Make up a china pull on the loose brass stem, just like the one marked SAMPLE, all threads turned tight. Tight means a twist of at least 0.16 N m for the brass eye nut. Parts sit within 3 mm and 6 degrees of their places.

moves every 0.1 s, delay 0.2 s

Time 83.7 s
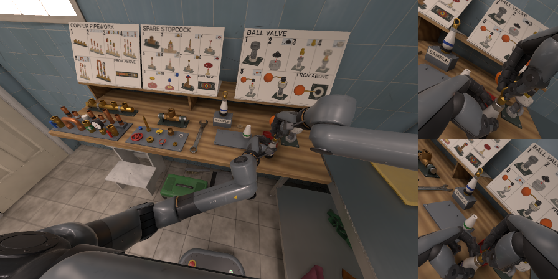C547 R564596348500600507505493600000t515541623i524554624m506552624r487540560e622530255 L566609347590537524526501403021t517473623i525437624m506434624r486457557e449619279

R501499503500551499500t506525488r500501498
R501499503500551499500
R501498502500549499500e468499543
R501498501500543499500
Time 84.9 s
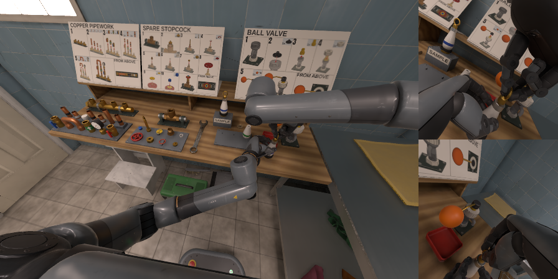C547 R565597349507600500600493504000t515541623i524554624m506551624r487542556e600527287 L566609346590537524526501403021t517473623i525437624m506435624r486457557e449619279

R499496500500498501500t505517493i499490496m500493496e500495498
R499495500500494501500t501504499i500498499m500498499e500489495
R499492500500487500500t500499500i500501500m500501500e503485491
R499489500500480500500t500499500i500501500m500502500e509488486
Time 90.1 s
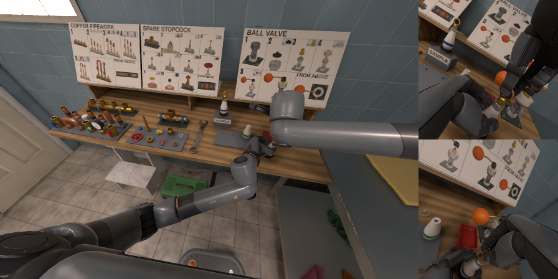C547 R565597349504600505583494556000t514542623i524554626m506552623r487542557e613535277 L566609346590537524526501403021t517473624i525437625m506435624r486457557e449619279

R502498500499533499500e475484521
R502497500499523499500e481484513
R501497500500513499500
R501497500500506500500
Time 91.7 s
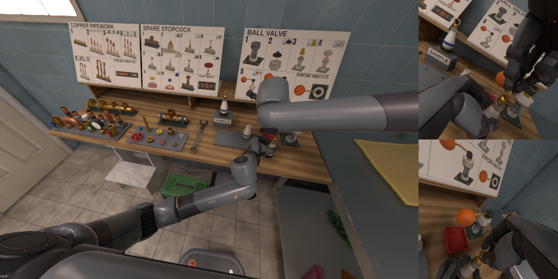C547 R564591349506600504581493559006t515536623i525559625m506558624r487542558e610524275 L566609346590537524526501403021t517473624i525437625m506435624r486457557e450619279

R500501497499443501500i500502499r500499505
R501501497499446502500r500499505
R502501498500452502500
R502501499500457502500e505497475
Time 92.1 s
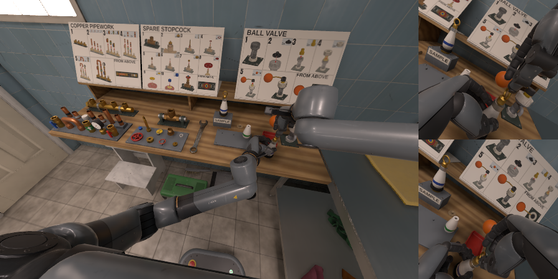C547 R564591347502600506510494599018t517530623i525564624m506563624r487540565e622527253 L566609347590537524526501403021t517473624i525437625m506435624r486457557e449619279

R502501499499461501500m500501500
R502500500499466501500
R502501500500467501500
R501502500500466501500
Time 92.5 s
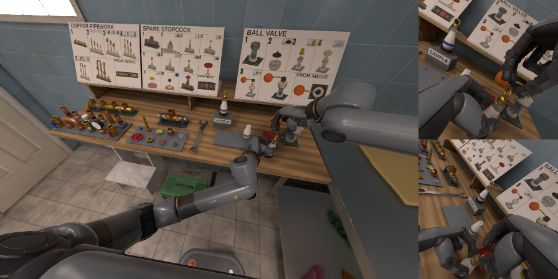C547 R565590346497600506453494588018t517530623i525565624m506564624r487540567e623526247 L566609347590537524526501403021t517473624i525437625m506435624r486457557e449619279

R500503500499465500500e499508518
R500504500499463500500e500518523
R500507500499462501500e498523528
R500510500499462501500
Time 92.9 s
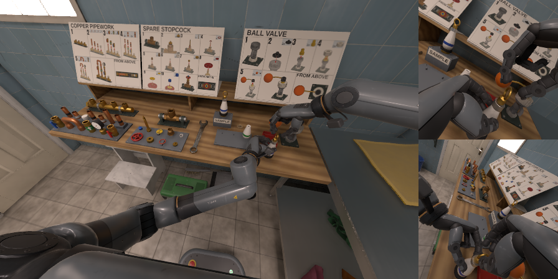C547 R566592346495600504415494552019t517530623i525565624m506564624r487540567e623530254 L566609347590537524526501403021t517473624i525437625m506435624r486457557e449619279

R500511500500464501500
R499509501500472501500
R500506500500481500500
R501503500500491499500
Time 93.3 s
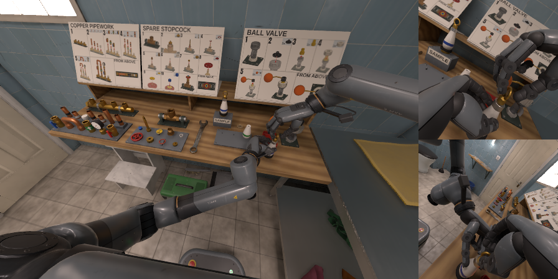C547 R565596346492600501400492504019t517530623i525565624m506564624r487540567e620537266 L566609346590537524526501403021t517473624i525437625m506435624r486457557e449619279

hold
hold
R500501500500502500500m500499500
R500501501500503500500t500504500i500496500m500495500
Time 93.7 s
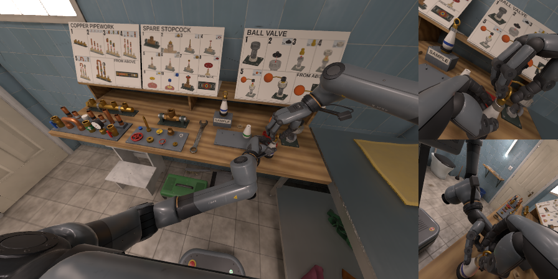C547 R565596346493600500400493496019t517530623i525565624m506564624r487540567e619538268 L566609346590537524526501403021t517473624i525437625m506435624r486457557e449619279

R500500501499505500500
R500500500500506500500t500504500i500496500m500495500
R500501500500509500500t500504500i500496500m500495500
R500501501500514500500i500496500m500495500
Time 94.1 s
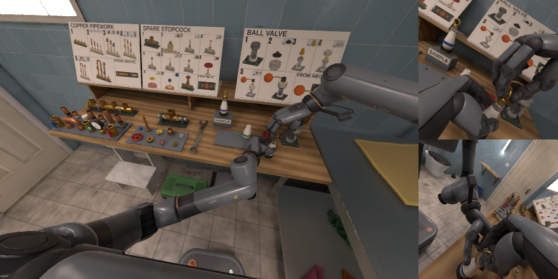C547 R565596346493600501400493503011t517533623i525561624m506559625r487540567e620538266 L566609346590537524526501403021t517473624i525437625m506435624r486457557e449619279

R499501501500521500500t500504500i500496500m500495500
R499501500500528500500t500499500i500496500m500495500
R500500501500534499500i500496500m500498500e506486475
R500501501500537499500i500495500m500500499
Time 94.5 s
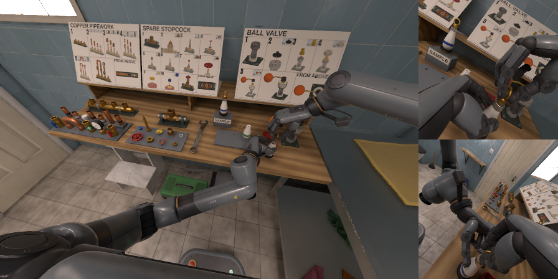C547 R565597347493600502406493533004t516535624i524556624m506555625r487540567e622535259 L566609346590537524526500403021t517473624i525437625m506435624r486457557e449619279

R500502502501537500500t501509498i500497499m500494497
R500502502501536500500t503520493i499493496m500488494r500500497
R500501502500534500500t504529488i499489494m500484492
R500501502500534499500i499487494m500485492r500500497
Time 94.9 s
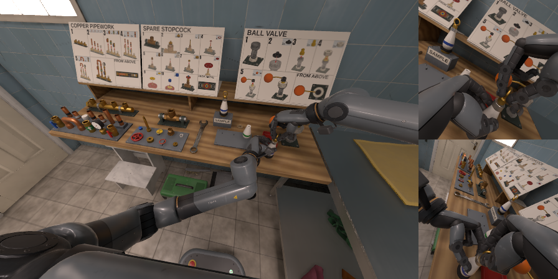C547 R565597347496600505437493577000t517537623i524553624m506554625r487540566e624531250 L566609346590537524526501403021t517473624i525437625m506435624r486457557e450619279

R500501502500536499500i499486494r500500497
R500501502501539499500r500500497
R500501502501543499500r500500497
R500501503500548499500i499486493r500500497
